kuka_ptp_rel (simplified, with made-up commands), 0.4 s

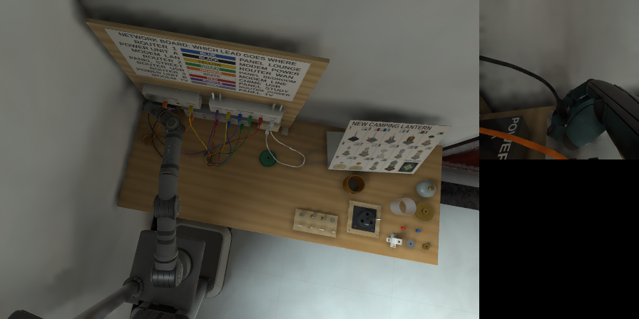R joints -8 62 1 40 -106 -45 54, 726 236 184, 64 28 -72, 4 92 40, 0, tips 15 34 90, 17 43 93, 6 28 65. Torso joints 504. Base. Camera 322 -216 1356, 19 2 -98, 18 -98 1

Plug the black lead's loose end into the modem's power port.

PTP_REL {A1 2.77, A2 -17.41, A3 5.66, A4 28.88, A5 9.14, A6 4.49, A7 -15.92}
GRIP(0.5)
